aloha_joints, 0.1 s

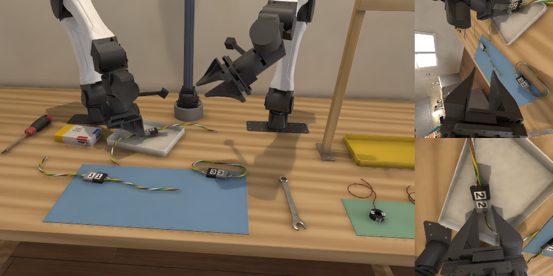R joints 44 -18 144 52 85 107, 160 -127 19, -4 8 -100, 90 45 0, 32. L joints 20 -19 119 42 47 50, 267 77 212, 19 -79 -58, -17 56 -81, 34. Camera 979 134 502, -85 -6 -52, -7 100 1
[0.343, -0.333, 2.083, 0.737, 0.821, 0.881, 0.45, 0.762, -0.315, 2.513, 0.914, 1.484, 1.873, 0.43]

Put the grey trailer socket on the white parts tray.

[0.343, -0.333, 2.083, 0.737, 0.821, 0.881, 0.45, 0.759, -0.310, 2.516, 0.909, 1.483, 1.871, 0.58]
